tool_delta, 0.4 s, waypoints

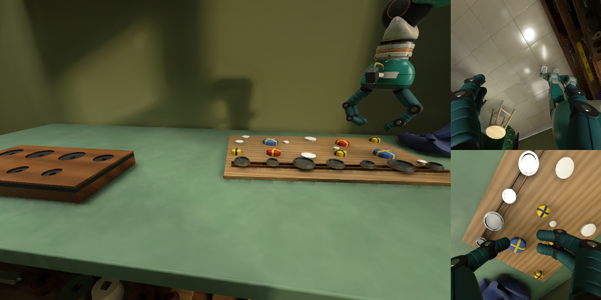R 354 108 437, 0 100 0, -58 0 82, 38, tips 0 -32 131, 12 23 131, -12 23 131. L -436 -113 -234, 0 100 -1, 69 1 73, 126, tips 0 75 145, 12 -74 147, -12 -74 147. Base. Head -40 21. Camera 198, 0 36 93, 100 0 0

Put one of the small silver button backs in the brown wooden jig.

R483454527500500542489t500508498i500496500m500496500 L500500500 B500500500
